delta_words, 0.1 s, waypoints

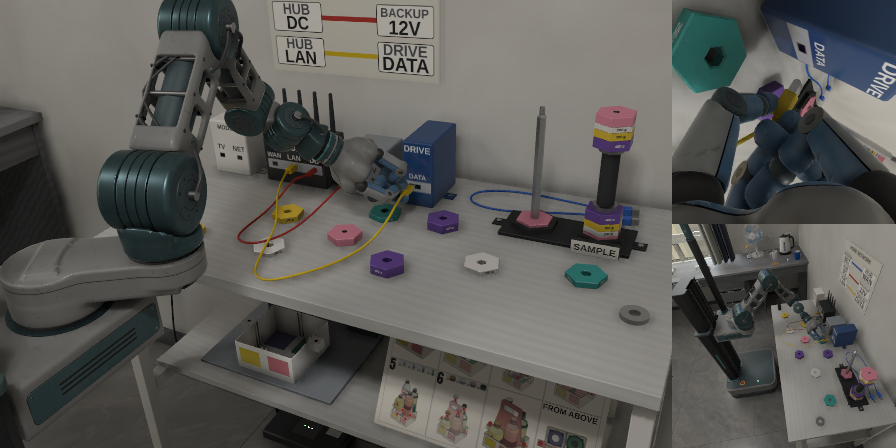R 94 570 1201, 81 58 9, 56 -73 -39, 0, tips 0 -19 160, -22 0 88, 0 -18 116, 10 0 140. Base. Camera 1442, -3 47 88, 100 7 0

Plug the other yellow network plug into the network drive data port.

R right 3 down 7 away 9 tipnear 1 ccw 1 tipright 1t500532480i499500510m500494485r487500511 B500500500
